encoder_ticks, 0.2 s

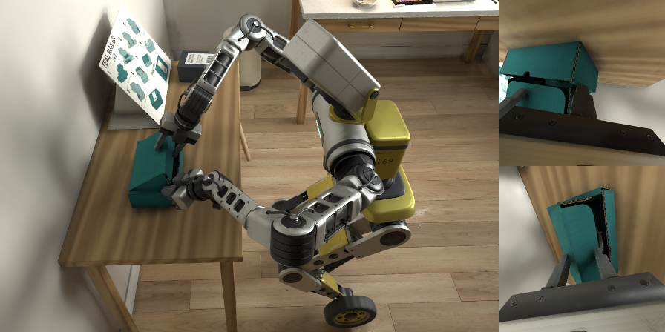R joints 124 12 -117 86 94 -63 -17, 555 -20 121, 53 1 -85, -85 -1 -53, 46. L joints 118 45 -125 114 47 -30 70, 550 109 82, 72 -42 -56, 50 86 0, 0. Torso joints 204. Base. Camera 357 860 985, -4 -68 -73, -100 6 0
3457,2179,720,3028,3120,1327,1852,46,3395,2564,627,3346,2580,1705,2848,0,204,0,0,2048

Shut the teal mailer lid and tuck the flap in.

3445,2178,712,3039,3104,1338,1870,45,3391,2557,620,3342,2586,1703,2846,0,203,0,0,2048
